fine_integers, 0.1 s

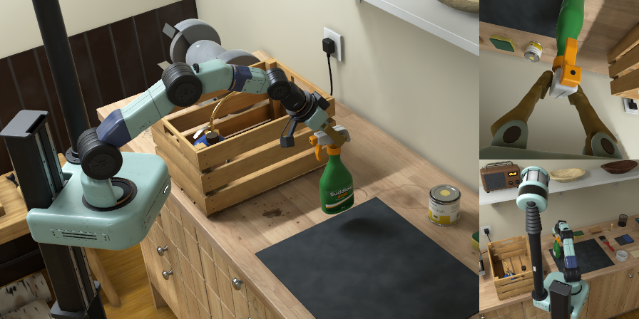R 489 295 258, 45 39 -80, -65 76 1, 23. Camera 782 -1203 1254, -27 78 -56, 96 26 -11
48944,29494,25816,-8793,23726,2974,2325

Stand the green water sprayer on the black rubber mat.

52625,25820,25392,-7625,23948,2525,11
